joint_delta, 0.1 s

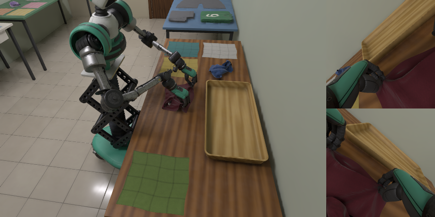R joints 35 40 -58 108 13 -71 62, 487 -124 815, 3 0 -100, 100 -4 3, 0, tips 16 51 119, 24 60 125, 4 57 124, -13 54 122, -27 56 109. L joints 38 29 -56 98 13 -70 54, 520 76 813, 3 1 -100, -100 4 -3, 0, tips 16 -53 119, 24 -56 125, 4 -51 122, -13 -51 122, -28 -53 109. Torso joints 295. Base. Camera 566 -1150 1680, -14 74 -66, 99 16 -3

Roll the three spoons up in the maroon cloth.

R503502501496504512491500t503519489i496481492m500495498r500500500l500500500 L498500503501497499506500t503482489i496517492m500504498r500500500l500500500
